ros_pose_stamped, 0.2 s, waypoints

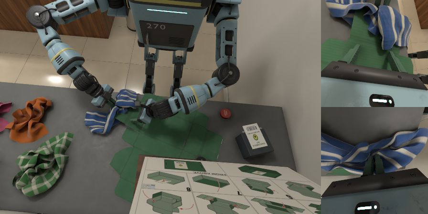R 459 -215 34, 18 61 -77, -96 29 1, 8. L 480 -107 35, -18 -64 -74, -97 25 1, 80. Base. Camera 857 29 896, -44 -2 -90, -10 99 3
right_pose: {position: {x: 0.4585, y: -0.2150, z: 0.0339}, orientation: {x: -0.561, y: 0.755, z: 0.206, w: 0.271}}
right_gripper: {position: 0.0077}
left_pose: {position: {x: 0.4801, y: -0.1073, z: 0.0350}, orientation: {x: 0.571, y: -0.739, z: 0.216, w: 0.285}}
left_gripper: {position: 0.0804}
base: {forward: 0.0000, left: 0.0000, turn_left: 0.000}

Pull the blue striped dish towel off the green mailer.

right_pose: {position: {x: 0.4585, y: -0.2150, z: 0.0339}, orientation: {x: -0.560, y: 0.755, z: 0.206, w: 0.270}}
right_gripper: {position: 0.0088}
left_pose: {position: {x: 0.4813, y: -0.0992, z: 0.0090}, orientation: {x: 0.571, y: -0.739, z: 0.216, w: 0.285}}
base: {forward: -0.0007, left: 0.0005, turn_left: 0.000}
